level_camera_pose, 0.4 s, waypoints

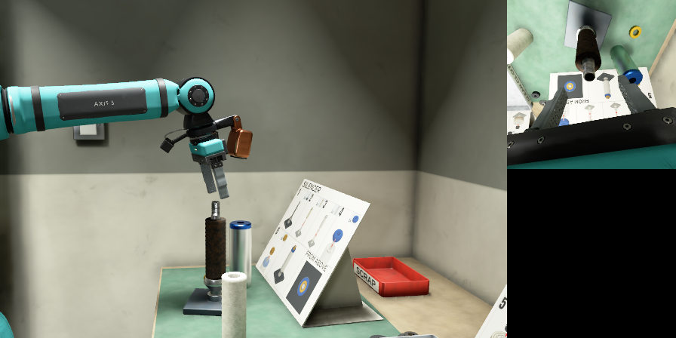R -84 171 1096, 24 97 10, -40 0 92, 77. Camera 1268, 0 11 99, 100 -1 0
R479543524524597510460500592077

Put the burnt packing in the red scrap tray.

R479564524524597510460500592058
